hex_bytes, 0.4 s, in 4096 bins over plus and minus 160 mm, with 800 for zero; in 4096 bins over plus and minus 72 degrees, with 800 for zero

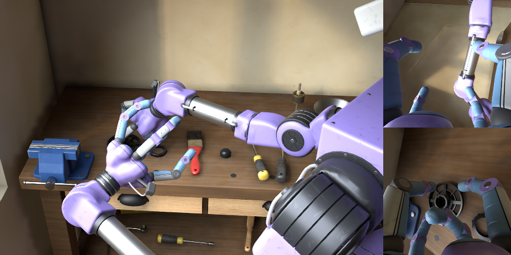R -190 1011 1386, -50 76 42, 57 65 -49, 0, tips 0 -45 179, 45 0 179, 0 -26 113, -45 1 179. L -59 759 1045, 70 -34 63, 68 59 -44, 141, tips 0 81 179, 81 0 179, 0 -80 179, -81 0 179. Camera 1066, 0 58 81, 100 0 0

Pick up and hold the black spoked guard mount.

74078484E7FE8027ECFF680080080080080080080080080080080080080080080180080080045D800800800800800800800800800800800800
